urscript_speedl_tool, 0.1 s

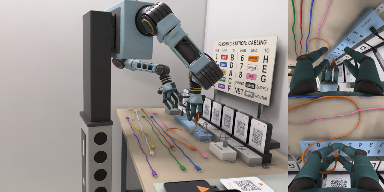R 265 329 1207, 0 100 0, -20 0 98, 0, tips 19 0 129, 19 9 130, -19 9 131, -19 -9 131. L 186 294 1343, 33 87 -38, 75 0 66, 39, tips 18 27 131, 19 -28 131, -19 -28 131, -19 28 131. Base. Camera 407, 1 18 98, 100 -3 0

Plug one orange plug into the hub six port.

speedl(in_tool([-0.013, 0.018, 0.002, 0.00, 0.00, 0.00]), a=5) # right
rq_move(254) # right
set_thumb([0.000, 0.000, 0.000]) # right
set_index([0.000, 0.000, 0.000]) # right
set_middle([0.000, 0.000, 0.000]) # right
set_ring([0.000, 0.000, 0.000]) # right
speedl(in_tool([0.000, 0.000, 0.000, 0.00, 0.00, 0.00]), a=5) # left
rq_move(166) # left
set_thumb([0.000, 0.000, 0.000]) # left
set_index([0.000, 0.000, 0.000]) # left
set_middle([0.000, 0.000, 0.000]) # left
set_ring([0.000, 0.000, 0.000]) # left
set_base([0.000, 0.000, 0.00])
